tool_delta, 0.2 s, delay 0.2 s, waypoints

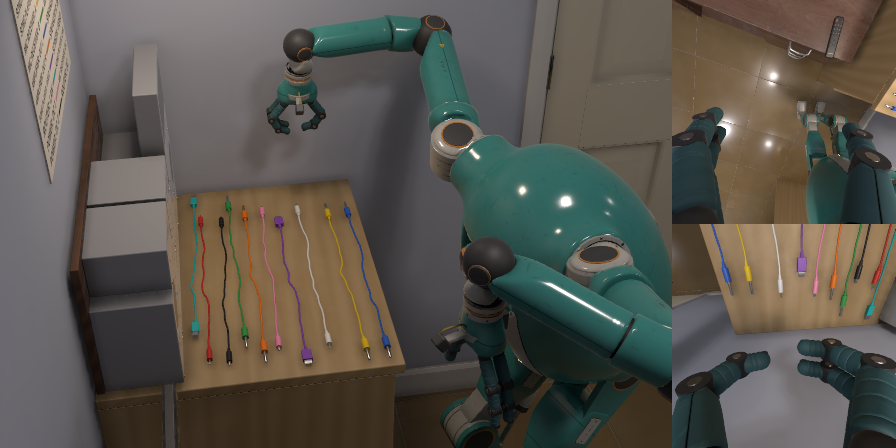R -106 1100 1914, -8 98 17, -99 -6 -16, 26, tips 0 -22 130, 12 21 131, -12 21 131. L 202 1043 1037, 0 100 0, -42 0 91, 126, tips 0 75 145, 12 -74 147, -12 -74 147. Base. Camera 1305, -1 58 81, 100 1 0

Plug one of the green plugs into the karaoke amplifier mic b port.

R498492507504502498501t500500500i500500499m500500499 L500501500500500500500 B501500501
